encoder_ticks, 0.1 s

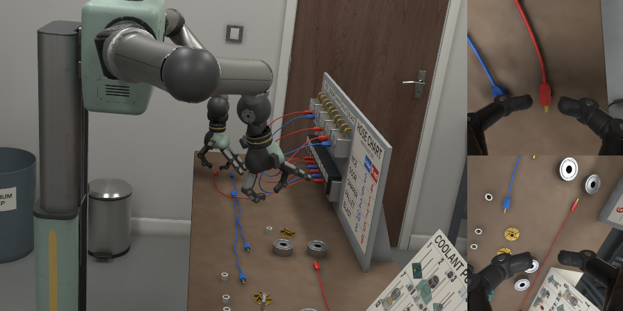R joints 106 68 -113 136 -66 -13 125, 432 -250 241, 28 14 -95, 82 49 31, 26, tips 0 -23 129, 23 101 131, 0 21 130, -23 103 129. L joints 54 83 -96 112 -49 -19 91, 325 446 26, 5 0 -100, -94 35 -4, 26, tips 0 23 129, 23 -103 129, 0 -21 131, -23 -103 129. Torso joints 890. Base. Camera 243 -1570 818, 7 94 -34, 100 -4 9
3253,2819,767,3600,1297,1899,3469,26,0,-23,129,23,101,131,0,21,130,-23,103,129,2664,2996,951,3323,1494,1828,3087,26,0,23,129,23,-103,129,0,-21,131,-23,-103,129,890,0,0,2048

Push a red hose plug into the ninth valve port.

3253,2819,767,3600,1297,1899,3469,26,0,-23,129,23,103,129,0,20,130,-23,103,129,2652,2979,950,3307,1507,1821,3140,26,0,22,129,23,-103,130,0,-21,131,-23,-102,129,890,0,0,2048
